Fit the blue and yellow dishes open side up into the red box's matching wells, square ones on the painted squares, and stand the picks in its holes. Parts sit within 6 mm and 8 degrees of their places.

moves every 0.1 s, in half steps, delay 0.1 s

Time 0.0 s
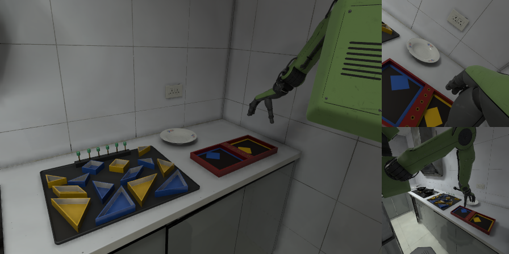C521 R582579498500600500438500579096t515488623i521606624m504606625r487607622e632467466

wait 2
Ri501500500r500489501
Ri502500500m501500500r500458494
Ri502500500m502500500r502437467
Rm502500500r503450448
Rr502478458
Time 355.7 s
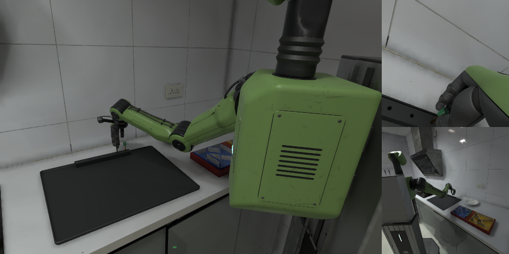C521 R423619495500600500461500592008t515533625i524556626m507556626r490540566e500583443

Rt501513496i499494498r500500497
Ri498493498m500496498
Rt501510497m500495498r500500497
Ri498492498r500500497
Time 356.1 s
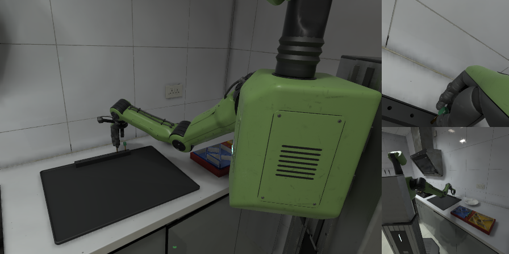C521 R423620495500600500461500592005t514536624i524556626m506557625r490540563e500583443

hold
Rr500501497
hold
hold
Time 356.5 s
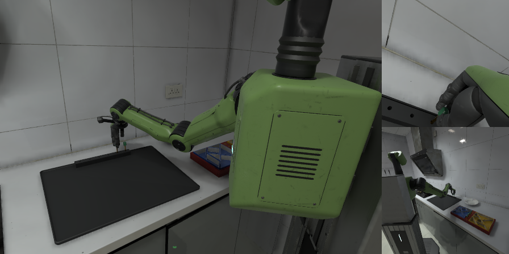C521 R422619495500600500461500592005t514536624i524555626m506556625r490541559e500583443

Rm500496498r500501498
R499498498
hold
hold
hold
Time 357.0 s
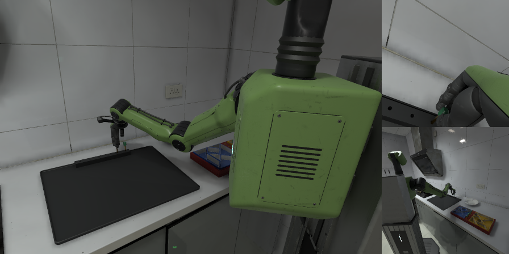C521 R422619495500600500461500592005t514535625i524555626m506556625r490542557e500583443

R500492500
R499482498
R499470498
R501460497
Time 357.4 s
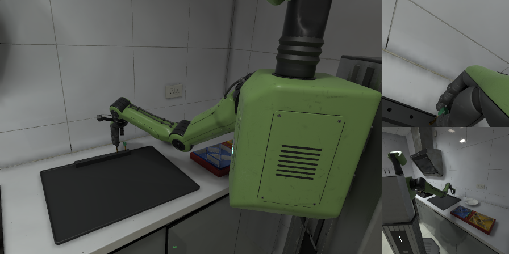C521 R422616494500600500461500592005t514535625i524555626m506556625r490542557e500582443

R504452487499500498500
R508450471
R516456447501496497500
R522466428503492496500
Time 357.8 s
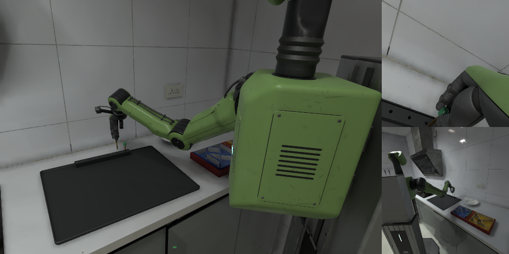C521 R423607491500600500461500592005t514535625i524555626m506556625r490542557e499582444

R528484423502492499500
R531498428
R529508443498500501500
R524508459496506502500
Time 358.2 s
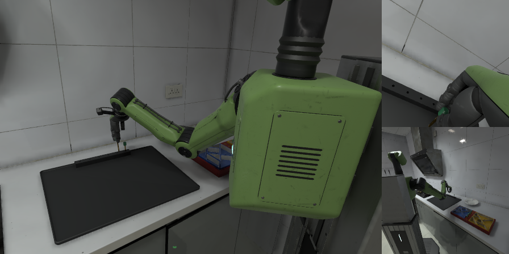C521 R430604476501600502457499590005t514535625i524555626m506556625r490542557e505588442

R514506479
R504502491
R499500498499500498500
hold
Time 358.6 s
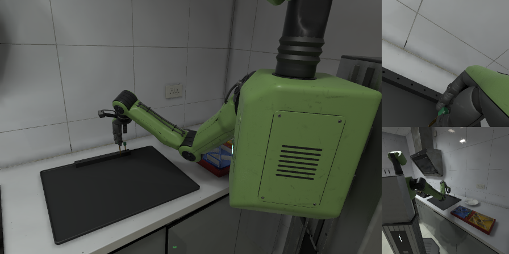C521 R432605472500600500459500591005t514535625i524555626m506556625r490542557e508591440

hold
B500500494
B500500484
B500500471
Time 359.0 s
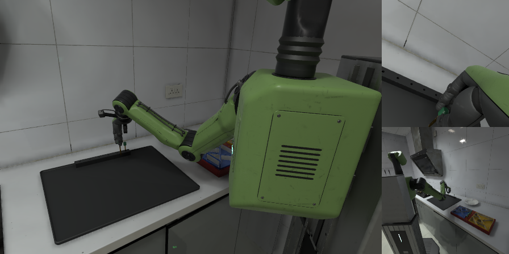C521 R434605474501600500461500592005t514535625i524555626m506556625r490542557e509591441

R504500503 B500500460
B500500449
B500500440
B500500432
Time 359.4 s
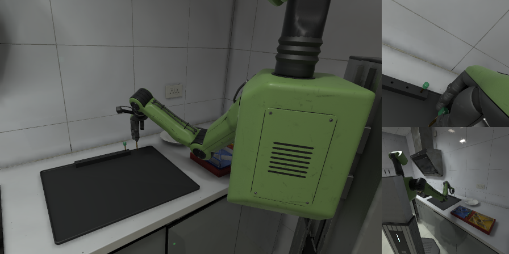C521 R454605490501600500474500597005t514535625i524555626m506556625r490542557e523591447

B500500426
R501498502500502500500 B500500422
B500500420
R502500499 B500500418
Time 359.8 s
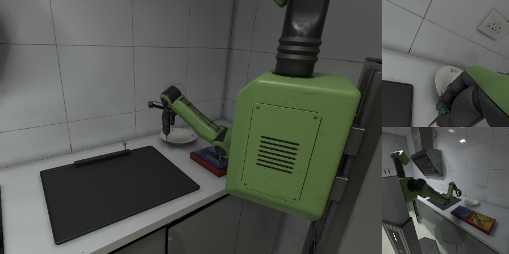C521 R483605507501600500494500600005t514535625i524555626m506556625r490542557e540591451

B500500419
B500500422
R500498500 B500500427
B500500433
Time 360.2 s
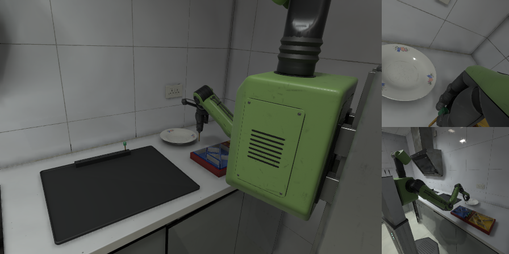C521 R526605520500600500520500598005t514535625i524555626m506556625r490542557e570591451

B500500442
R499500498 B500500451
R497500499 B500500462
B500500472
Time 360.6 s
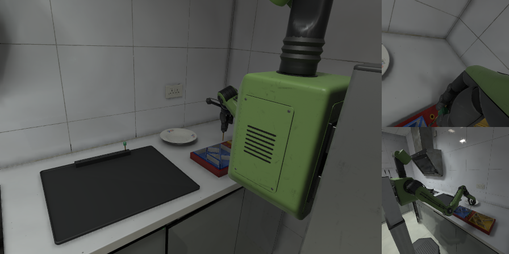C521 R552605522500600500534500594005t514535625i524555626m506556625r490542557e585591448

B500500485
R497498499500498500500
hold
hold
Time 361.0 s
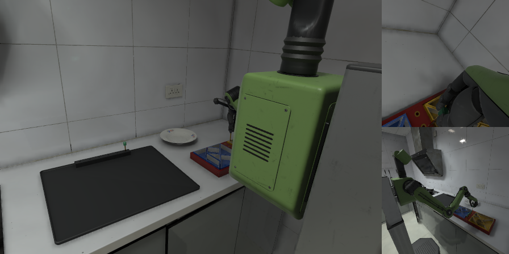C521 R557605522500600500536500593005t514535625i524555626m506556625r490542557e588591447

R500500500
hold
hold
R504512498513498503500
R509522496521498505500i498492497m500497499r500501499
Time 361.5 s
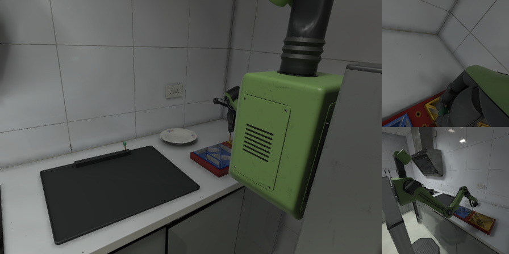C521 R556606523500600503535498594005t514535625i524555626m506556625r490542557e589592446

R508520494518498504500
hold
hold
hold
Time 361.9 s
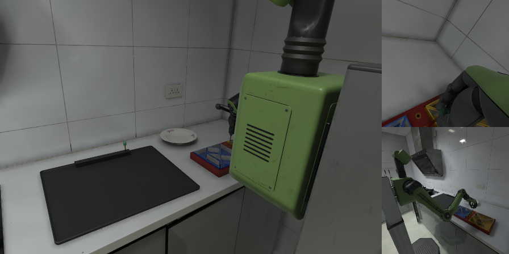C521 R557608522497599510534491594005t514535624i524555626m506556625r490543556e594594442

R497504499
R498508496500498500500
R496510496
R496510496500496500500
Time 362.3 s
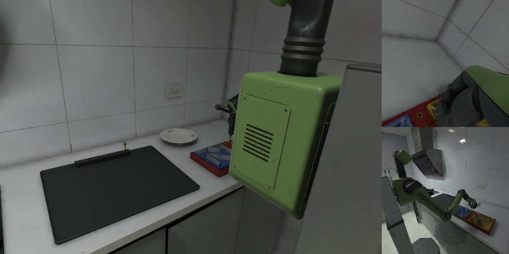C521 R557610522497599510533491594005t514535624i524555626m506556625r490543556e594595442

R497510499
R501508502
R504508503
R504508503
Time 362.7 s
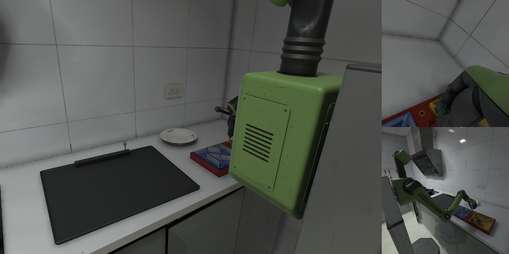C521 R557611522497599510532491594005t514535624i524555626m506556625r490543556e594595441

R504510503
R504508503500502500500
R503508501
R500508500500500500500t503510497
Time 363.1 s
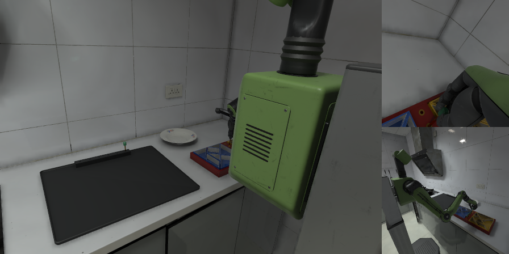C521 R558613523497599510533491594005t514535624i524555626m506556625r490543556e595596441

R499508498
R497506499
R497506499500498500500
R496508500
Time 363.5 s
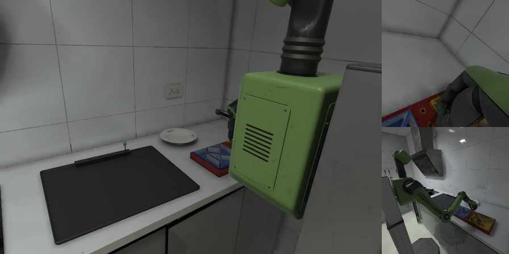C521 R557615522497599510532492594005t514535625i524555626m506556625r490543556e595596440

R495508498498498501500
R493508499
R496508500
R498508501
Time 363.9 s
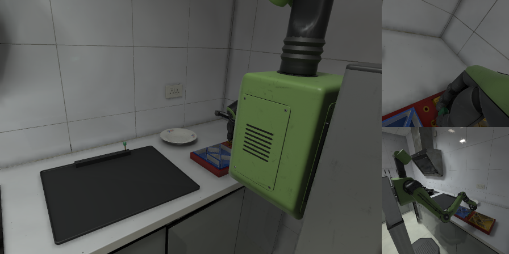C521 R556617522496600509531492595005t514535625i524555626m506556625r490543556e594597439

hold
hold
hold
Rt501505498i499496498m500499499
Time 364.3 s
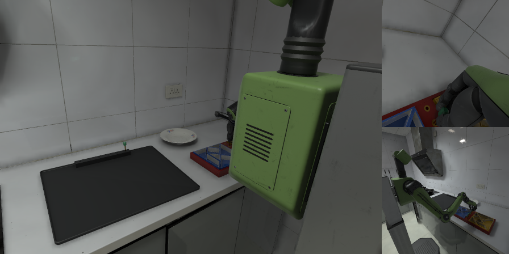C521 R556618522496600509531493595005t514535625i524555626m506556625r490543556e594597439

Rt501500500i500499500m500499500
Rt500499500i500502500m500502500
Rt500498500i500503500m500503500
Rt500497500i500504500m500505500
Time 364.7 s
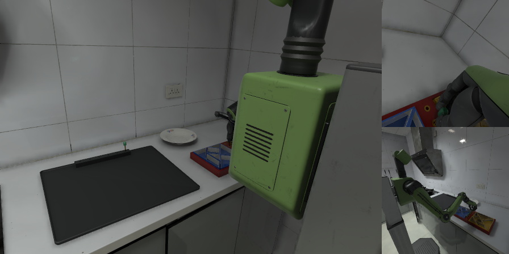C521 R556618522496600509531493595009t514533625i524557626m506557625r490543556e594597439

Rt500493500i500511500m500508500r500499502
Rt500495500i499508499r500499505
Rt501498500i499505499r500499505
Rr500499505
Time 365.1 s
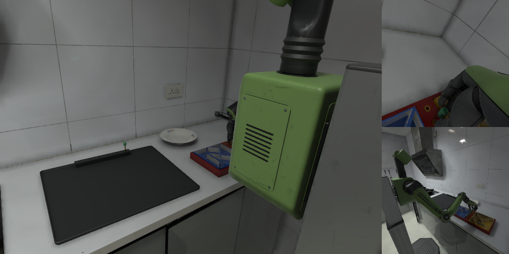C521 R556618522496600509531493595023t514528625i524566626m506565625r490542559e594597439

Ri500499500r500499505
Rr500499504
Rr500499503
R500496500
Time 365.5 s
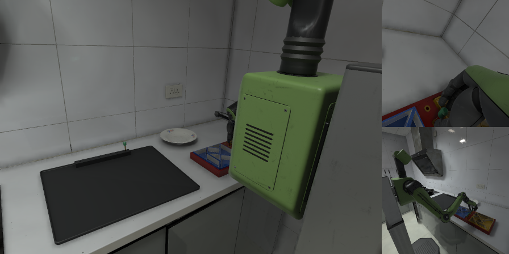C521 R556618522496600509531493595022t515528625i524565625m506566625r490541565e594597439

R500488500502500499500
R499474498
R499464498502500499500
R504458509501504497500
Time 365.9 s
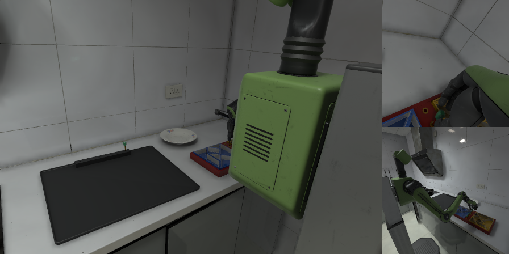C521 R556613522497599510531491595022t515528625i524565625m506566625r490540566e594596440

R516458523496510497500
R532468542494516496500
R547484562489520496500
R556502566487520497500
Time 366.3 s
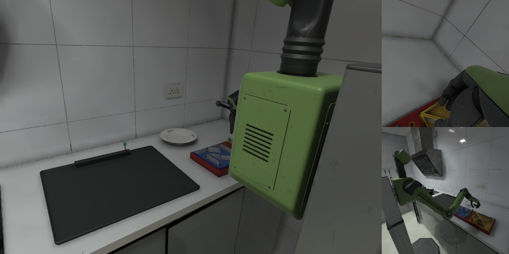C521 R561607528499600507539494592022t515528625i524565625m506566625r490540566e592592446

R554516562489516496500
R548522552493512499500
R540516540498510501500
R528508524501508502500
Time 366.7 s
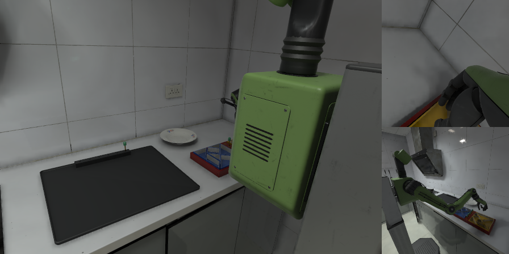C521 R572610541500600500549500587022t515528625i524565625m506566625r490540566e589582454

R513502512
hold
hold
hold
B500500503
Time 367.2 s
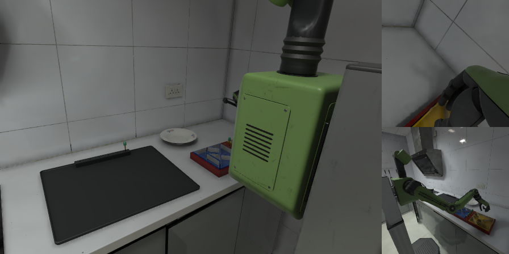C521 R574610543500600500551500586022t515528625i524565625m506566625r490540566e589581455

B500500510
R499500498 B500500522
R497500499 B500500535
B500500547
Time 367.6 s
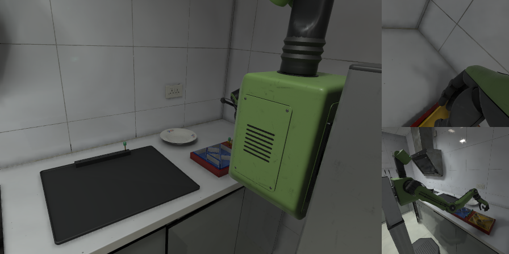C521 R566610543500600500547500588022t515528625i524565625m506566625r490540566e583581456

R496500500 B500500557
B500500565
B500500572
R499498498 B500500576
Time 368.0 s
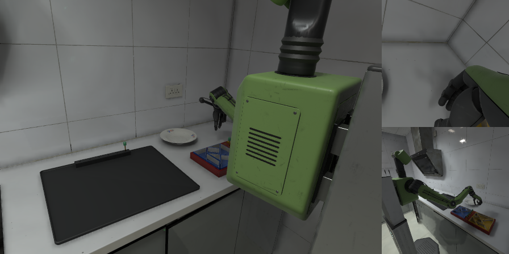C521 R537611543500600500534500594022t515528625i524565625m506566625r490540566e569581459

B500500580
B500500581
R499500498 B500500581
B500500579
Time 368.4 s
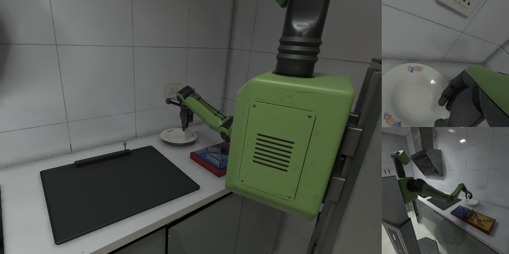C521 R493610533500600500512500599022t515528625i524565625m506566625r490540566e543581459

B500500575
B500500569
B500500561
B500500552
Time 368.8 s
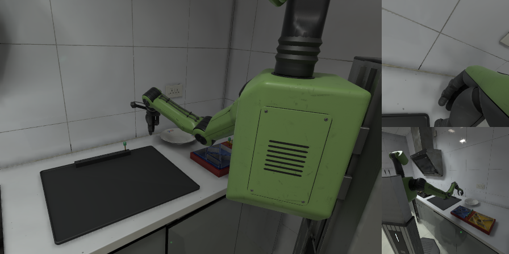C521 R450611513500600500488500599022t515528625i524565625m506566625r490540566e514582452

B500500541
R501500502 B500500530
B500500518
R501500502
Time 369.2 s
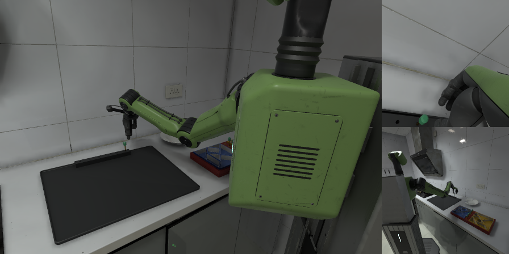C521 R433611501500600500477500597022t515528625i524565625m506566625r490540566e506582448

R501500502
hold
R500498500
hold
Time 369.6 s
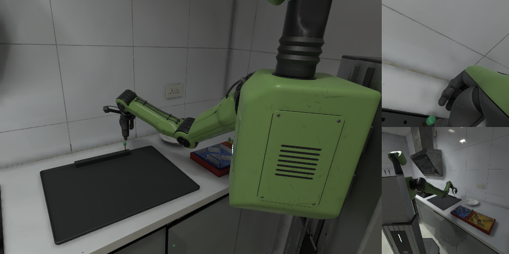C521 R432611500500600500476500597022t515528625i524565625m506566625r490540566e504581448

hold
hold
R496514496500496500500
R492528493500494500500
R494536492
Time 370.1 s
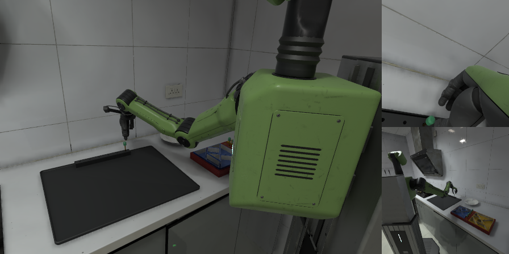C521 R431612499500600500475500597022t515528625i524565625m506566625r490540566e505582447

R498534496500496500500
R500528500
R500520500
hold
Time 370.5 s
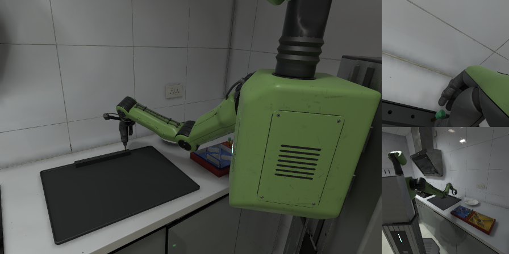C521 R431619499500600500472500596022t515528625i524565625m506566625r490540566e505584446

hold
R500500500
hold
Rt500505500i500496500m500496500
Rt500506500i500495500m500495500
Rt500506500i500495500
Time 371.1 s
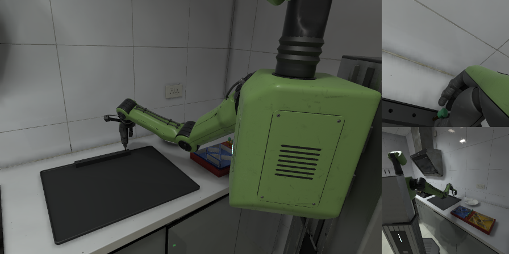C521 R431620499500600500472500596020t515529625i524564625m506565625r490540566e505584446

Rt500506500i500495500m500495500
Rt500505500i500495500m500495500
Rt500501499i500499499m500495500
Rt500500499i500500499m500495500
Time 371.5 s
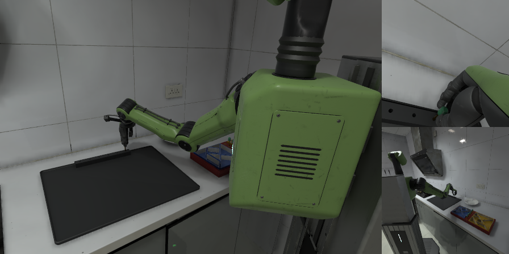C521 R431619499500600500472500596008t515535625i524559626m506558625r490540566e505584446

Rt500505498i500497499m500499499
Rt501511498i499494499m500499499r500500499
Rt501511498r500500497
Rm500498499
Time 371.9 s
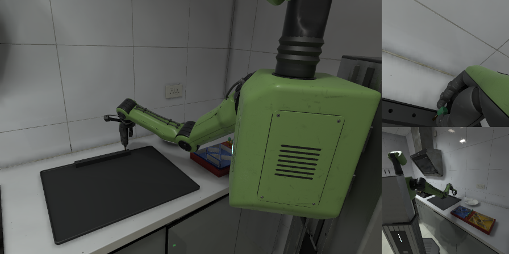C521 R431619499500600500472500596006t515537625i524559626m506557625r490540565e505584446

Ri499493498r500500497
Rr500500497
Rm499497499
Ri498493498r500500497
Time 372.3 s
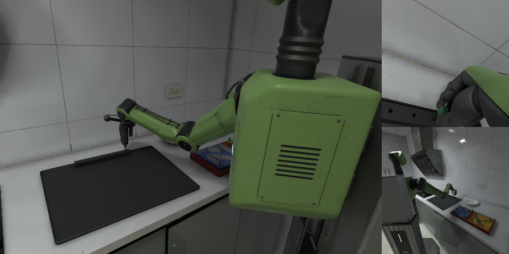C521 R431619499500600500472500596005t514537625i525559626m507557625r490540561e505584446

R500498500t502509497m500497498
R500492500r500501497
R499482498m500498499
R499470498i498492497
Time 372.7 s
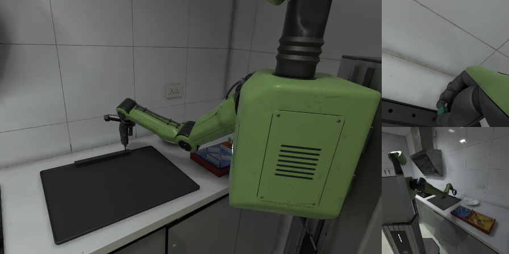C521 R431619499500600500472500596005t514537625i525559626m506556624r490541558e505584446

R502460499500502500500t502510497r500501499
R513452503499508498500
R529446503498516496500r500501499
R549446500498526496500t503510497r500501499
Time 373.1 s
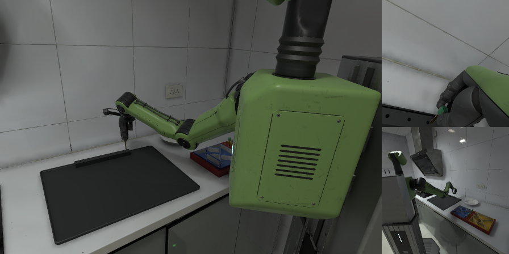C521 R432611499500600500475500597005t514537625i524558626m506556625r490542557e505582447

R565448496499534498500
R572456491503536501500t503511497i498492497
R569464485505534502500
R558474486505528502500
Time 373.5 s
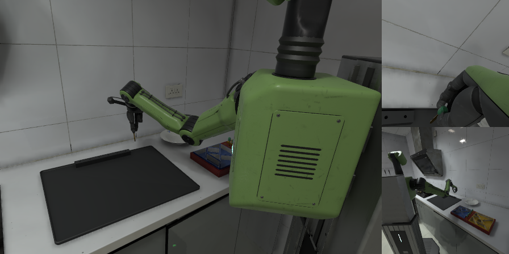C521 R444601498501600500496500600005t515537625i524559626m506556625r490543556e510581452

R544478494504522500500
R523488497501512497500
R509496500499504498500
hold
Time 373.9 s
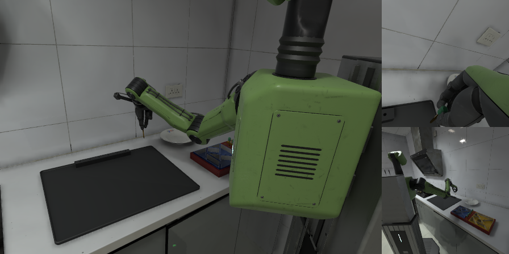C521 R453596497500600503512497599005t515537625i524559626m506556625r490543556e515581454

hold
hold
B500500493
B500500481
B500500465
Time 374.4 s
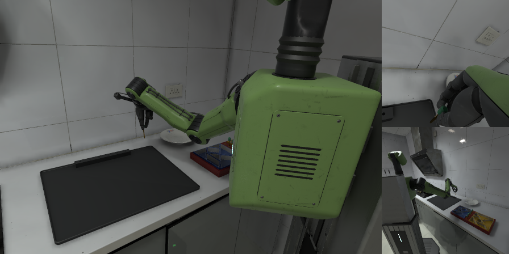C521 R453596497501600503513497599005t515537625i524559626m506556625r490543556e515581454

B500500452
R503500501 B500500441
B500500432
B500500426
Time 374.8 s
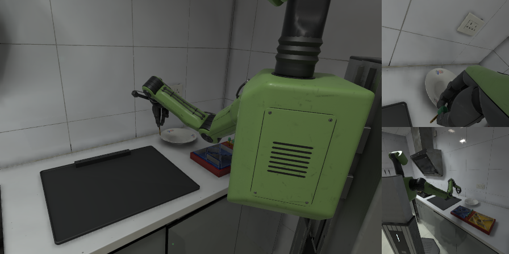C521 R478596511502600503528497596005t515538625i524559626m506556625r490543556e535581460

R501498502 B500500423
R503498501 B500500423
R502500499500502500500i498490497 B500500424
B500500429
